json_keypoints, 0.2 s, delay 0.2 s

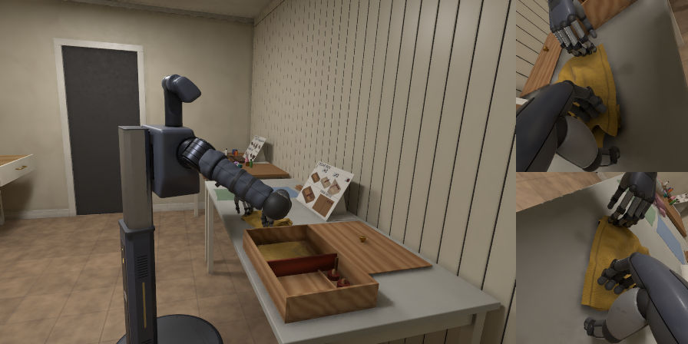R 464 -129 35, 10 5 -99, 17 98 7, 50, tips 15 14 124, 21 79 125, 4 79 125, -12 80 122, -28 82 109. L 464 111 36, 10 -6 -99, -17 98 -7, 51, tips 15 -14 124, 21 -80 125, 4 -80 125, -12 -80 122, -27 -82 109. Base. Camera -375 -1250 605, 55 81 -21, 83 -56 4
{"right": {"points": [452.3, -135.1, 153.8, 458.2, -163.4, 32.2, 470.1, -94.4, 36.9], "thumb": [15.1, 14.3, 124.2], "index": [20.5, 79.4, 125.2], "middle": [4.4, 79.4, 125.2], "ring": [-12.3, 79.9, 121.8], "little": [-27.7, 81.7, 109.1]}, "left": {"points": [451.9, 117.4, 154.9, 457.6, 145.6, 33.1, 469.7, 75.7, 38.2], "thumb": [15.0, -13.7, 124.1], "index": [21.2, -79.8, 124.9], "middle": [4.0, -79.8, 124.9], "ring": [-12.1, -79.9, 121.5], "little": [-27.5, -82.0, 108.9]}, "base": [0.0, 0.0, 0.000]}

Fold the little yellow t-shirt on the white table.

{"right": {"points": [452.0, -135.3, 136.3, 458.1, -163.5, 14.7, 469.8, -94.7, 19.4], "thumb": [15.1, 14.5, 124.3], "index": [20.6, 79.4, 125.2], "middle": [4.4, 79.6, 125.2], "ring": [-12.3, 80.3, 121.8], "little": [-27.2, 82.4, 108.8]}, "left": {"points": [451.7, 117.0, 135.9, 457.5, 145.2, 14.1, 469.6, 75.0, 19.3], "thumb": [15.6, -13.6, 124.1], "index": [21.2, -79.9, 124.6], "middle": [4.1, -80.3, 125.0], "ring": [-12.1, -80.0, 121.5], "little": [-27.4, -82.1, 108.9]}, "base": [0.0, 0.0, 0.001]}
